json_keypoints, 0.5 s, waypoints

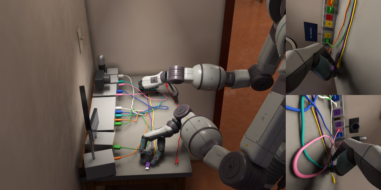R 684 -310 17, 38 -65 -66, 91 40 13, 8, tips 17 38 153, 24 79 155, 9 54 93. L 554 264 16, 9 74 -66, -99 0 -13, 7, tips 17 -39 152, 24 -79 155, 9 -54 93. Base. Camera 327 1274 1084, 19 -80 -57, -98 -21 -4
{"right": {"points": [638.9, -232.1, 96.3, 671.6, -315.4, 15.1, 697.2, -304.1, 18.8], "thumb": [17.1, 37.8, 152.7], "index": [23.6, 78.6, 155.1], "middle": [8.6, 54.4, 93.0]}, "left": {"points": [543.2, 174.9, 95.5, 541.1, 264.1, 14.1, 567.6, 264.0, 17.7], "thumb": [16.8, -39.3, 152.5], "index": [23.7, -78.6, 155.1], "middle": [8.9, -54.2, 92.8]}, "base": [0.0, 0.0, 0.000]}

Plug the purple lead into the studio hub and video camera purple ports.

{"right": {"points": [640.9, -233.8, 90.9, 677.3, -315.1, 9.9, 695.5, -307.2, 12.6], "thumb": [22.1, 42.7, 152.8], "index": [24.6, 70.3, 154.6], "middle": [8.6, 54.5, 92.6]}, "left": {"points": [544.4, 177.6, 92.0, 546.0, 266.6, 10.9, 565.8, 266.6, 13.7], "thumb": [21.4, -48.1, 151.4], "index": [24.4, -68.2, 152.8], "middle": [8.9, -54.2, 90.8]}, "base": [0.2, 0.1, 0.000]}
